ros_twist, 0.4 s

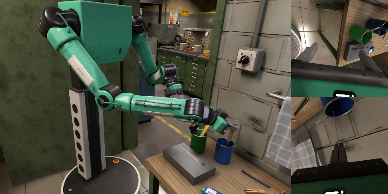R 790 109 185, 54 72 -44, -75 64 13, 0. L 478 169 155, 45 -17 -88, 82 -31 48, 110. Base. Camera 973 -672 578, -61 71 -35, 75 66 3

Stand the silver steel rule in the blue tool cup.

right_twist: {linear: {x: 0.002, y: -0.002, z: -0.100}, angular: {x: 0.00, y: 0.00, z: 0.00}}
right_gripper: {position: 0.000}
left_twist: {linear: {x: 0.000, y: 0.000, z: 0.000}, angular: {x: 0.00, y: 0.00, z: 0.00}}
left_gripper: {position: 0.110}
cmd_vel: {linear: {x: 0.000, y: 0.000}, angular: {z: 0.000}}
